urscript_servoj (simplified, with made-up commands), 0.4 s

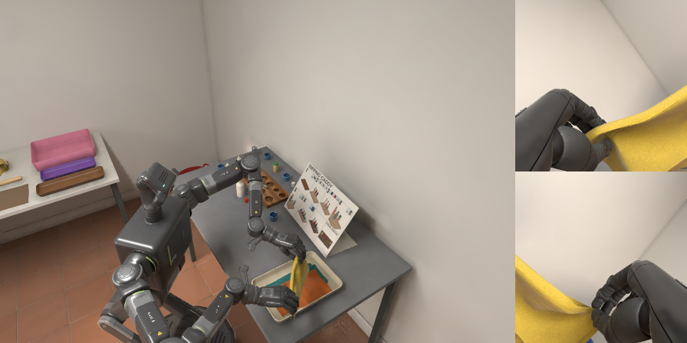R joints 96 43 -103 121 8 -65 96, 557 -95 204, 60 13 -79, 78 13 61, 0, tips 16 45 121, 21 59 124, 4 59 124, -13 56 121, -28 57 109. L joints 110 42 -120 122 6 -61 109, 556 108 203, 59 -14 -79, -78 14 -61, 0, tips 15 -43 123, 21 -56 126, 3 -54 124, -13 -49 122, -28 -51 109. Torso joints 269. Base. Camera 630 -784 1281, -21 79 -58, 97 24 -2
right: servoj([1.6726, 0.7586, -1.8006, 2.1140, 0.1309, -1.1408, 1.6782])
right: rq_move(255)
right: set_thumb([0.016, 0.045, 0.121])
right: set_index([0.021, 0.059, 0.124])
right: set_middle([0.004, 0.059, 0.124])
right: set_ring([-0.013, 0.056, 0.121])
right: set_little([-0.028, 0.057, 0.109])
left: servoj([1.9212, 0.7318, -2.1031, 2.1230, 0.1128, -1.0701, 1.9060])
left: rq_move(255)
left: set_thumb([0.015, -0.043, 0.123])
left: set_index([0.021, -0.056, 0.126])
left: set_middle([0.003, -0.054, 0.124])
left: set_ring([-0.013, -0.049, 0.122])
left: set_little([-0.028, -0.051, 0.109])
set_torso([0.269])
set_base([0.000, 0.000, 0.0000])

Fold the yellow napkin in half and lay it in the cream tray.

right: servoj([1.6710, 0.7583, -1.8012, 2.1079, 0.1309, -1.1363, 1.6784])
right: set_thumb([0.016, 0.052, 0.118])
right: set_index([0.020, 0.053, 0.122])
right: set_middle([0.005, 0.057, 0.124])
right: set_ring([-0.013, 0.057, 0.121])
left: servoj([1.9189, 0.7282, -2.1026, 2.1162, 0.1133, -1.0659, 1.9064])
left: set_thumb([0.017, -0.055, 0.118])
left: set_index([0.020, -0.045, 0.122])
left: set_middle([0.004, -0.050, 0.123])
set_base([0.000, 0.000, 0.0003])
